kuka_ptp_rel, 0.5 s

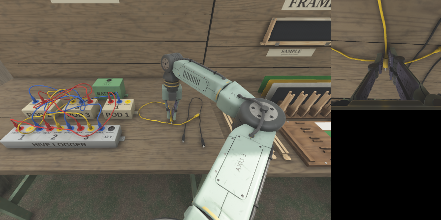R joints 45 100 -87 84 105 -102 -142, 758 -29 34, -17 0 -99, 4 -100 0, 11. Torso joints 612. Base. Head 0 40. Camera 242 0 501, 76 0 -64, 0 -100 0

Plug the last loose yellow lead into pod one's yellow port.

PTP_REL {A1 5.78, A2 8.16, A3 11.79, A4 8.81, A5 -0.60, A6 6.77, A7 5.98}
GRIP(0.2)
